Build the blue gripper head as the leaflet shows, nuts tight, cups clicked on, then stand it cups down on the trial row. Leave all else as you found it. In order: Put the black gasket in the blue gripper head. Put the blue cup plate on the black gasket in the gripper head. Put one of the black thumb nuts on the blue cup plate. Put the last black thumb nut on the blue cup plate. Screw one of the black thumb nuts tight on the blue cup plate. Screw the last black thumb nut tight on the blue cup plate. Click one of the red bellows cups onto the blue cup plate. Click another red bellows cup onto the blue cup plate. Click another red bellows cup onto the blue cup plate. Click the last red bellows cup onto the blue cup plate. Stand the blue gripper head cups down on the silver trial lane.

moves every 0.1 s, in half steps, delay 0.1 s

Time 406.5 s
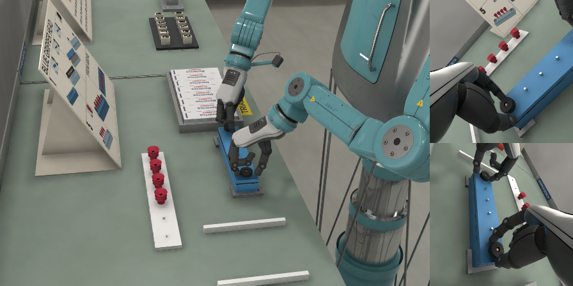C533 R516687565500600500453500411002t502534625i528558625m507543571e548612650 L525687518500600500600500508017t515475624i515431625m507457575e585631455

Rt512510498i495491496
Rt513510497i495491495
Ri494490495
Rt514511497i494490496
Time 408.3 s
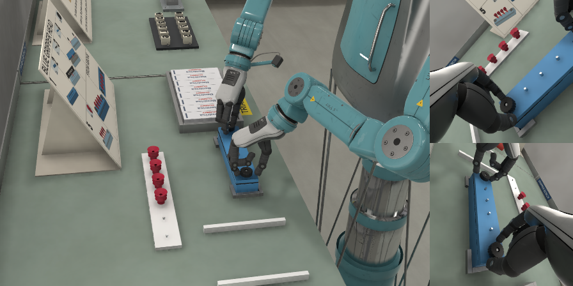C533 R516687565500600500453500411018t513524624i517569625m507543572e548612650 L525687518500600500600500508017t515475624i515431625m507457575e585631455

Lt500502500i500498500
hold
Rt500499500
hold
R500482500 L498482500t500503500i500497500
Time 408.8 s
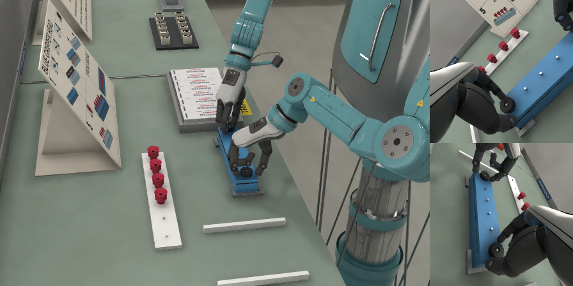C533 R516687565500600500453500411020t515523624i516571625m506543574e548612650 L525687518500600500600500508019t515477624i515429625m507457575e585631455

R500454502 L496454499e484486490
R499432508 L477440491e472478486
R498430516 L451448483500502500500
R495434533e499450536 L426466476500504500500
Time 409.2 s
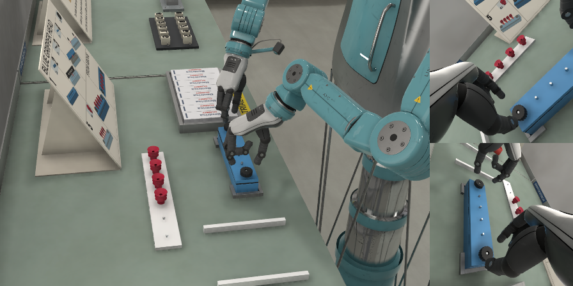C533 R516677566500600500453500411020t515522624i516571625m506543574e547608653 L521678517499600500600501507023t515480624i515426625m507457575e582629454

R491440552500502500500e509440547 L409484472500504500500
R490454574500504500500e526440555 L401496469500504500500
R488472590 L401500469500504500500
R485486599500504498500 L403498469500504500500
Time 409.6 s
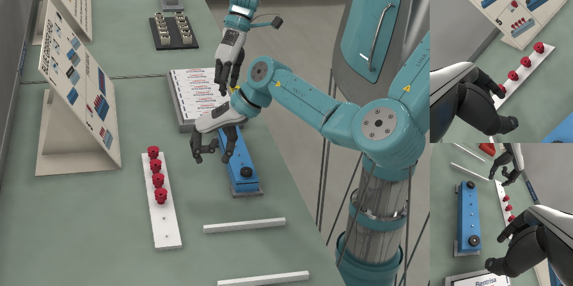C533 R514666578500600500452500412020t515522624i516571625m506543574e550597662 L503675511500600500600500505023t515480624i515426625m507457575e574623454

R484496601500504498500 L403500467500504500500
R484500603500504500500 L411512470500504502500
R486502603500504500500 L428530476500504502500
R487508593500504500500 L453544484
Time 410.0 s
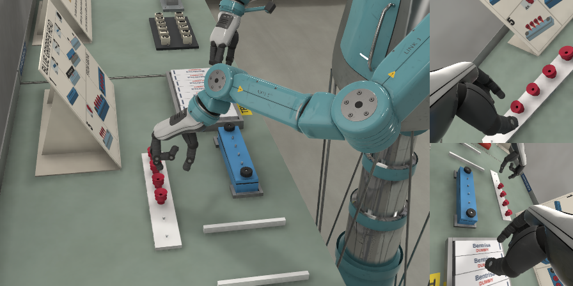C533 R511665599500600500450500414020t515522624i516571625m506543574e559587672 L484677505500600500600500502023t515480624i515426625m507457575e565618458

R489518578500504500500 L477552493
R493520551 L494542497
R497512523 L500522500
hold
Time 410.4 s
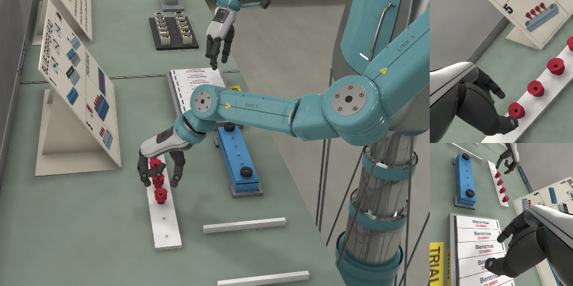C533 R509668613500600500448500415020t515522624i516571625m506543574e565582675 L479685503500600500600500501023t515480624i515426625m507457575e563619464

hold
hold
L500514500
L500526498
L500530500e495500511
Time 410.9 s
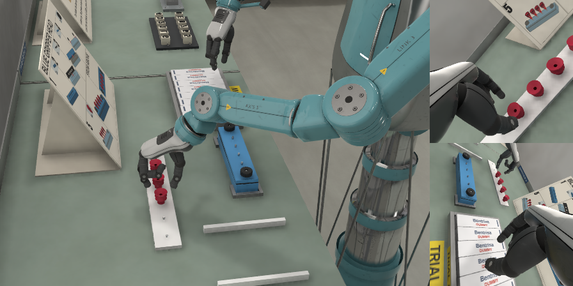C533 R509668613500600500448500415020t515522624i516571625m506543574e565582675 L479687503500600500600500501023t515480624i515426625m507457575e563619465

L500526500t501496500i500503500e495500509
L500522500t501494500i500505500
L500520500i500505500
L500512500t500495500i500505500
